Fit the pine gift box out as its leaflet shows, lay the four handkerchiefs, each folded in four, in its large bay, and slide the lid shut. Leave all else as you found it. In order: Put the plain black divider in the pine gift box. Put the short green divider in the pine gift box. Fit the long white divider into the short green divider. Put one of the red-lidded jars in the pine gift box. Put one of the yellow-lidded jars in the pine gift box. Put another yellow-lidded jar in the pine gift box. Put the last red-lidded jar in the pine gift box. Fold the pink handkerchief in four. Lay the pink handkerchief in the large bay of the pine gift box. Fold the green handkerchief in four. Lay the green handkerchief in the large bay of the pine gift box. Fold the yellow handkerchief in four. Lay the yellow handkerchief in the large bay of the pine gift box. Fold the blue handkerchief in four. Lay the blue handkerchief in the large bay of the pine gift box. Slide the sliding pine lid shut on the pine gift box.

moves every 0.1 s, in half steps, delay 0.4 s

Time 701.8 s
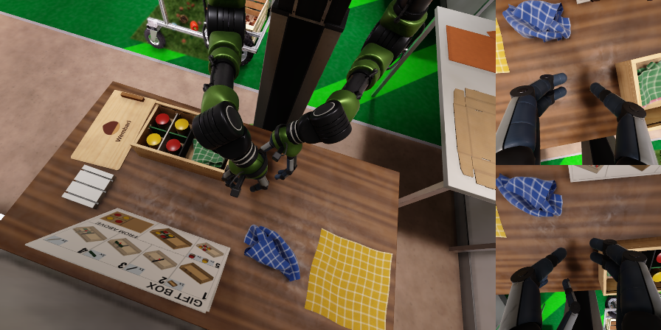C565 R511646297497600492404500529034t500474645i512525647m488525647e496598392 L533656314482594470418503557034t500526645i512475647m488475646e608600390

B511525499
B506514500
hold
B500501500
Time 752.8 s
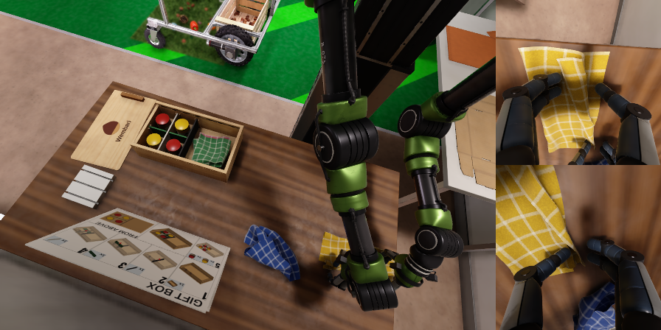C565 R586697245496599489460488409020t500482644i512519645m488519645e559601309 L627699245499600498466498406050t500534646i512467647m488467646e643632348

Ri500501501
hold
hold
Rt500501500i500499500m500499500
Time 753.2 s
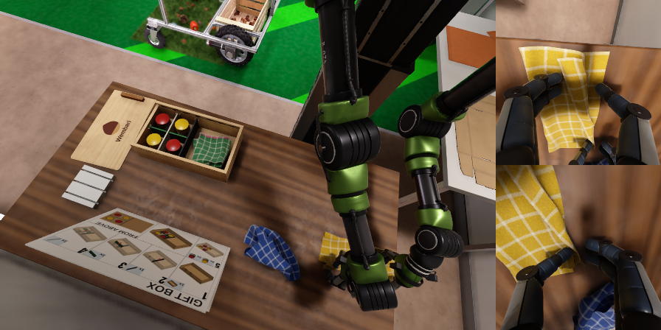C565 R586698245496599489460488409018t500483644i512518646m488517646e560600309 L627699245499600498466498406050t500534646i512467647m488467646e643632348

Rt500508497i500493498m500493498 Li500499500
R500500503t500501500i500498500m500498500
Rt500508498i500493498m500493498
Rt500498502i500501501m500502501
Rt500504499i500496499m500496499
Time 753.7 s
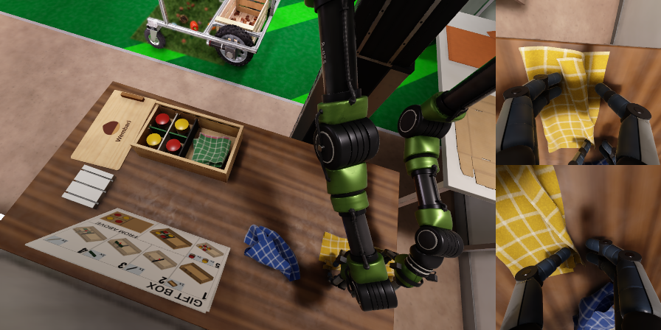C565 R586698245496599489460488409021t500480645i512519647m488518647e560600309 L627699245499600498466498406050t500534646i512467647m488467646e643632348

R498498504t500498501i500501501m500502501
R498500504t500503499i500497499m500497499
R498502507t500499501i500501501m500501501
R500502506t500503499i500498499m500498499 Li500500499
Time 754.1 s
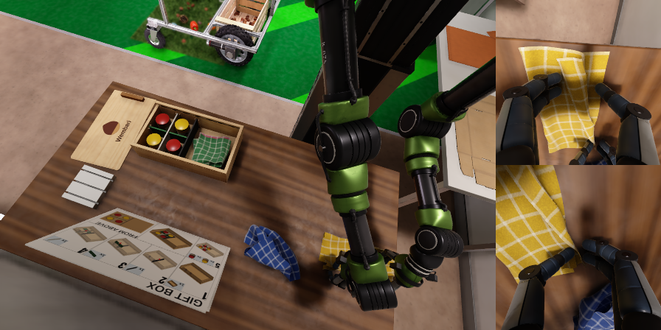C565 R586698245496599489460488409012t500485644i512514646m488514646e560600309 L627699245499600498466498406050t500534646i512467647m488467646e643632348

R500502508t500508497i500494498m500494498
R500500508t500499501i500501501m500501501
R500500508t500496502 Lm500499500
Li500500501
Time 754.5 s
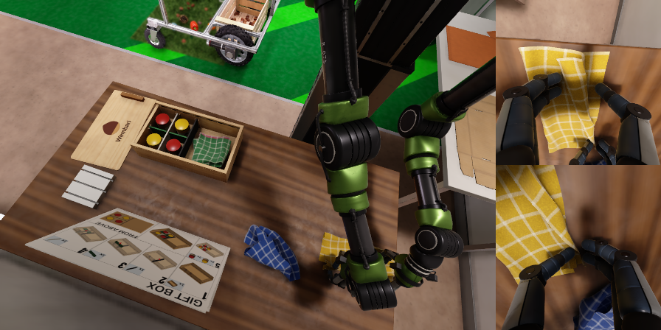C565 R586698245496599489460488409011t500486644i512514646m488513646e560600309 L627699245499600498466498406050t500534646i512467647m488467646e643632348

hold
hold
R500498506t500504501i500495500m500495500
R501498507499502501500
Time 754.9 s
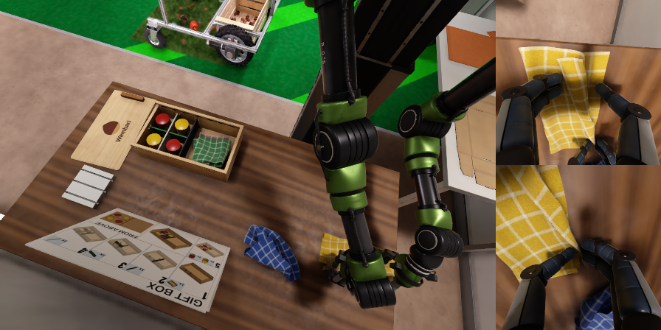C565 R587699246496599489460488409010t500486645i512513646m488513646e560601310 L627699245499600498466498406050t500534646i512467646m488467646e643632348

R501500507t500505500i500494500m500494500
R501500507t500506500i500494500m500494500
R500500508499500499500t500506500i500494500m500494500
R500500508t500505500i500494500m500494500
Rt500506499i500493499m500493499
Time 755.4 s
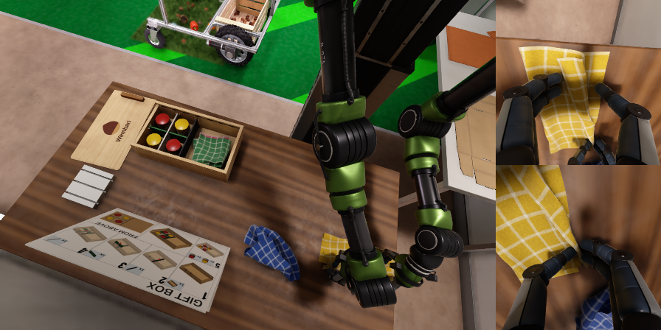C565 R587699247495599489460488409005t500488646i512510647m488510647e560602311 L627699245499600498466498406050t500534646i512467647m488467646e643632348

Rt500505498i500495498m500495498
Rt500513494i500489495m500489495
Rt500520489i500483491m500484491
Rt500521488i500482491m500483491
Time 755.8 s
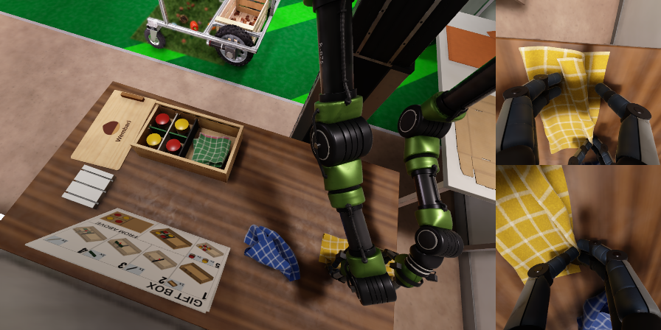C565 R587699247496599488460487409000t500493646i512506648m488506648e559604313 L627699245499600498466498406050t500534646i512467647m488467646e643632348

hold
hold
hold
R498498504
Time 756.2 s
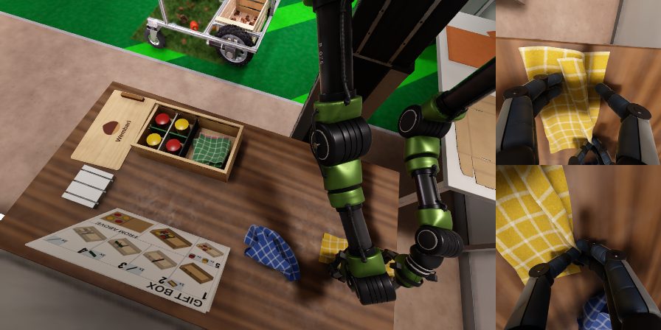C565 R587699248496599488460487409000t500495645i512505647m488503647e559605313 L627699245499600498466498406050t500534646i512467647m488467646e643632348

R500496503 Li500499500
R501492504499500501500
R501486504
R503482503
R503478503497500500500
R503476503496500501500
R503476503
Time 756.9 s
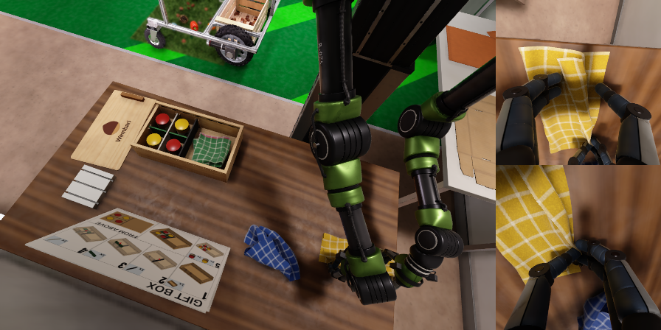C565 R587698248496599488460487409000t500495645i512504647m488503647e559605314 L627699245499600498466498406050t500534646i512467647m488467646e643632348

R504474502496498501500
R506474503496498501500
R507472504494498503500
R508468506493498504500
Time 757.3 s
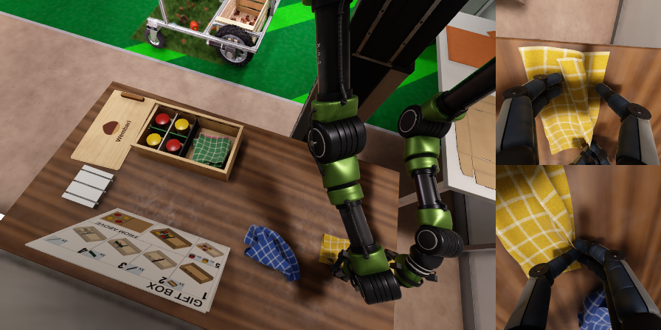C565 R588695248495599487460486410000t500496645i512503647m488503646e559608317 L627699245499600498466498406050t500534646i512467646m488467646e643632348

R508468506493496504500
R508468506491496503500
R507470504491496503500
R507474504
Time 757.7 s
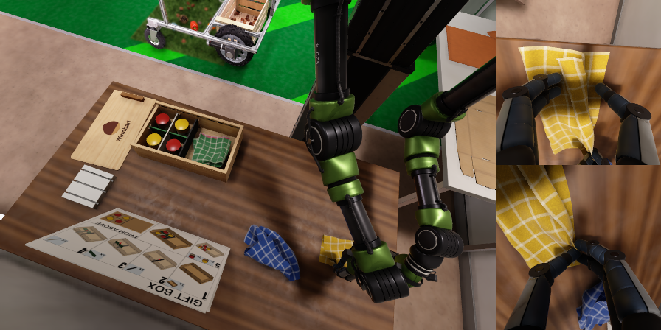C565 R589691248494599484461483410000t500496645i512503647m488503646e558611320 L627699245499600498466498406050t500534646i512467646m488467646e643632348

R506478503494498503500
Li500500501
R501492504
hold
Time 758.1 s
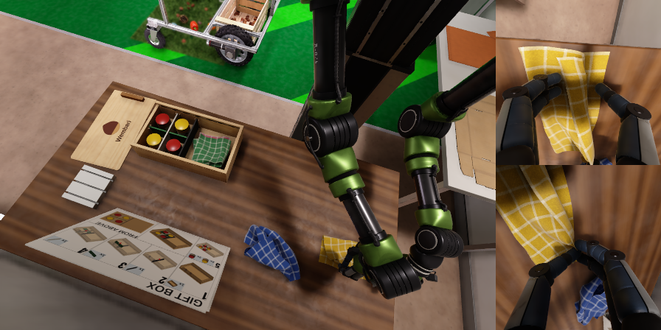C565 R590686248493598480463479410000t500496645i512503647m488503646e559614324 L627699245499600498466498406050t500534646i512467646m488467646e643632348

hold
hold
Li500500499
hold
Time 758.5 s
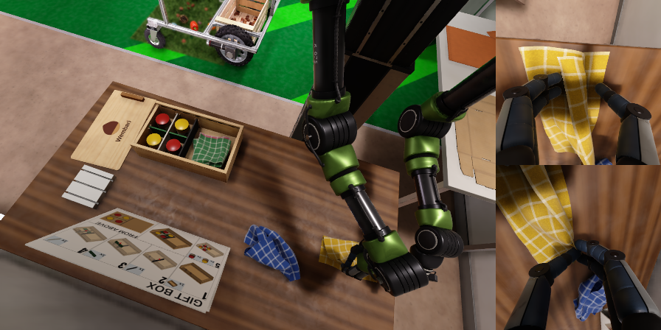C565 R591684248492597477464476410000t500496645i512503647m488503646e559615325 L627699245499600498466498406050t500534646i512467647m488467646e643632348

hold
R500494503
R500492503497500500500
R500488506496500501500
R501484507494500503500
R501482507494500503500
R501482507494500503500
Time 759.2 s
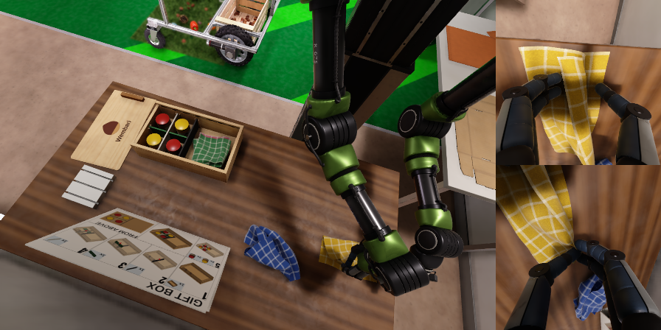C565 R591683248492597477464476410000t500496645i512503647m488503646e559615325 L627699245499600498466498406050t500534646i512467646m488467646e643632348

R500484506496500501500 Lm500500501
R500488506
R500490503497500500500
hold
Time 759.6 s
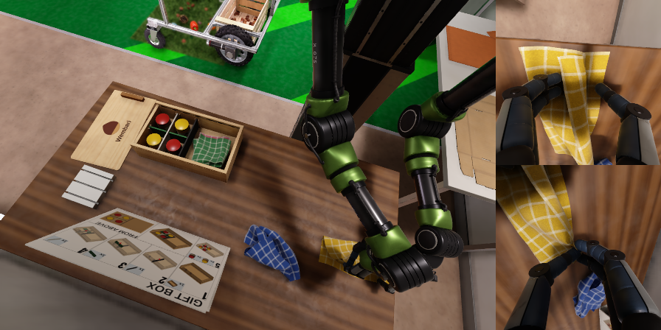C565 R592681249491596474464473411000t500496645i512503647m488503646e559616327 L627699245499600498466498406050t500534646i512467646m488467646e643632348

hold
hold
hold
Lm500500499
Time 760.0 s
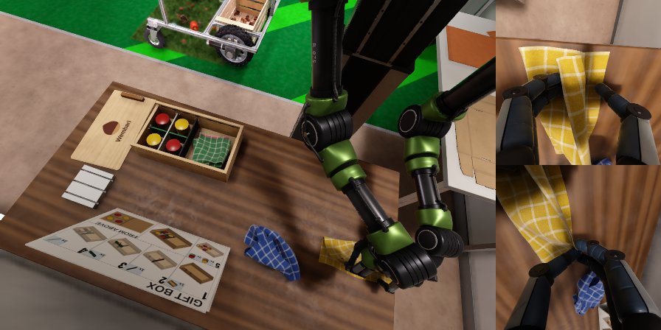C565 R592679249490596473464471411000t500496645i512503647m488503646e559617329 L627699245499600498466498406050t500534646i512467646m488467647e643632348

hold
L499498501500500500500
L499496501501500501500
L497492503503498506500
L496492501505498509500
L492494500507496510500
L490496498508496512500
L489496497507496510500
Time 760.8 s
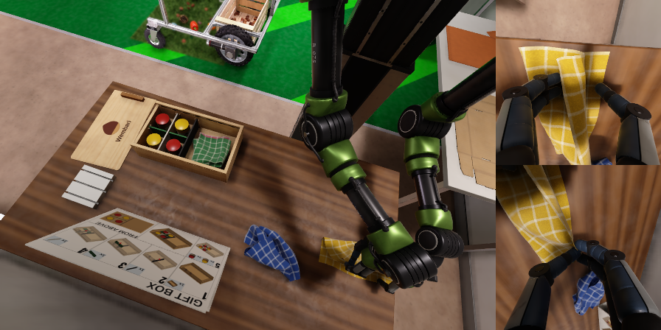C565 R592679249490596473464471411000t500496645i512503647m488503646e559617329 L627699245498600499466498406050t500534646i512467646m488467646e643632348

L490496496505496509500
L490496490503498506500
R498498504 L492498488
L493498487
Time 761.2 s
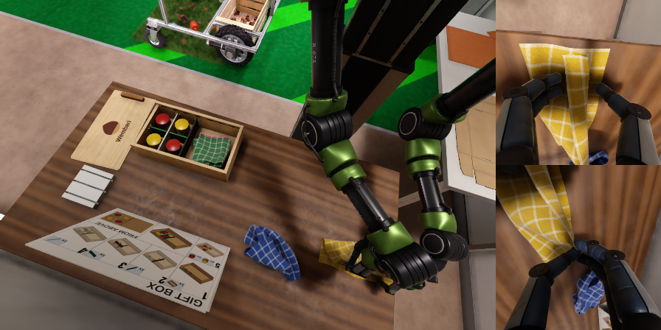C565 R592679249490596473464471411000t500496645i512503647m488503646e559617329 L626698245492600503468500405050t500534646i512467646m488467646e643632346

L493498487
L493496487
L493496487
L495496489
